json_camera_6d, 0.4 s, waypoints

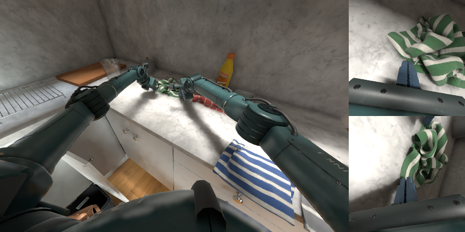R 36 -132 703, -24 7 97, -24 -97 2, 2. L -135 -186 780, 27 17 95, 91 29 -31, 2. Base. Head 12 42. Camera 1312, 0 -74 -67
{"right": {"position": [0.036, -0.132, 0.703], "rotation": [-0.941, 0.225, -0.254, -0.236, -0.972, 0.015], "gripper": 0.002}, "left": {"position": [-0.135, -0.186, 0.780], "rotation": [0.325, -0.943, 0.074, 0.907, 0.288, -0.307], "gripper": 0.002}, "base": [0.000, 0.000, 0.000], "head": [0.209, 0.733]}

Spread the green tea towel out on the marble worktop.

{"right": {"position": [0.033, -0.127, 0.683], "rotation": [-0.941, 0.223, -0.255, -0.236, -0.971, 0.024], "gripper": 0.000}, "left": {"position": [-0.144, -0.181, 0.767], "rotation": [0.326, -0.941, 0.090, 0.911, 0.287, -0.296], "gripper": 0.000}, "base": [0.000, 0.000, 0.000], "head": [0.211, 0.733]}
